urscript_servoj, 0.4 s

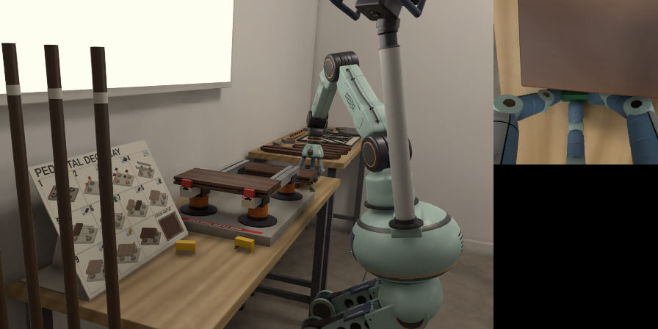R joints 55 35 95 18 51 -42, 278 -405 25, 0 14 -99, 90 -43 -6, 17, tips 0 -26 146, 19 12 145, -2 1 144. Torso joints 140. Base. Camera -104 1478 499, 33 -92 -22, -94 -35 5
servoj([0.9676, 0.6105, 1.6632, 0.3144, 0.8956, -0.7335])
rq_move(224)
set_thumb([0.000, -0.026, 0.146])
set_index([0.019, 0.012, 0.145])
set_middle([-0.002, 0.001, 0.144])
set_torso([0.140])
set_base([0.000, 0.000, 0.0000])

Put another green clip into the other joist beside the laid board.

servoj([0.9745, 0.5822, 1.6482, 0.3040, 0.9379, -0.7234])
rq_move(253)
set_thumb([0.000, -0.014, 0.141])
set_index([0.006, 0.002, 0.139])
set_middle([0.009, -0.005, 0.137])
set_base([0.000, 0.000, 0.0005])
